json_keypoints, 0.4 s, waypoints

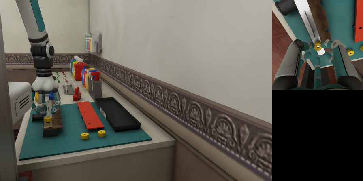R 409 -88 108, 0 0 -100, -88 -47 0, 41, tips 0 -28 146, 27 -9 147, 17 23 146, -17 23 147, -27 -9 146. Camera -502 -309 411, 96 -17 -23, -17 -99 3
{"arm": {"points": [408.9, -87.9, 227.8, 435.8, -73.6, 107.8, 382.0, -102.5, 107.8], "thumb": [0.0, -28.2, 146.3], "index": [27.4, -8.9, 146.5], "middle": [16.9, 23.2, 146.4], "ring": [-17.0, 23.2, 146.5], "little": [-27.4, -9.0, 146.4]}}

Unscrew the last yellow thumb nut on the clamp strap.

{"arm": {"points": [409.0, -89.4, 188.2, 436.0, -75.4, 68.1, 382.1, -103.8, 68.2], "thumb": [0.0, -28.1, 146.4], "index": [27.3, -8.8, 146.6], "middle": [16.7, 23.8, 146.6], "ring": [-17.2, 23.0, 146.5], "little": [-28.0, -8.8, 146.7]}}
